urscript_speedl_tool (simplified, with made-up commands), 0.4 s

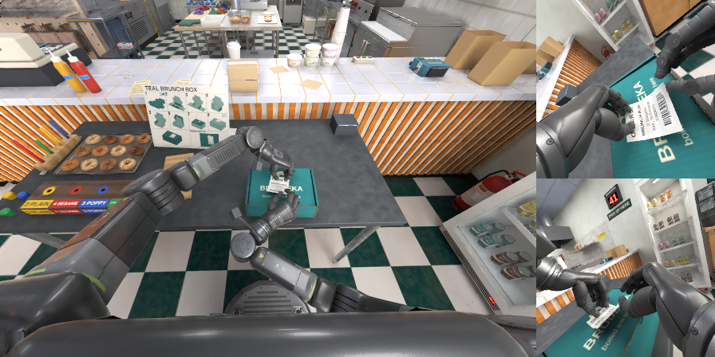R 52 514 344, 16 33 93, 91 -42 -1, 9, tips 16 39 121, 21 61 124, 4 65 125, -13 69 121, -28 71 109. L 53 552 447, 3 100 0, -100 3 -6, 19, tips 15 -30 124, 21 -64 125, 4 -64 125, -12 -65 122, -27 -67 109. Base. Head -1 51. Camera 656, 0 78 62, 100 0 0

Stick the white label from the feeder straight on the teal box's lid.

right: speedl(in_tool([-0.010, 0.018, -0.066, 0.00, 0.00, 0.00]), a=5)
right: rq_move(181)
right: set_thumb([-0.003, -0.038, 0.010])
right: set_index([0.000, 0.020, 0.006])
right: set_middle([0.000, 0.009, 0.003])
right: set_ring([0.000, 0.000, 0.000])
right: set_little([0.000, 0.000, 0.000])
left: speedl(in_tool([0.001, 0.000, -0.001, 0.00, -0.01, 0.00]), a=5)
left: rq_move(203)
left: set_thumb([0.000, 0.000, 0.000])
left: set_index([0.000, 0.000, 0.000])
left: set_middle([0.000, 0.000, 0.000])
left: set_ring([0.000, 0.000, 0.000])
left: set_little([0.000, 0.000, 0.000])
set_base([0.000, 0.000, 0.000])
set_head([0.00, 0.00])
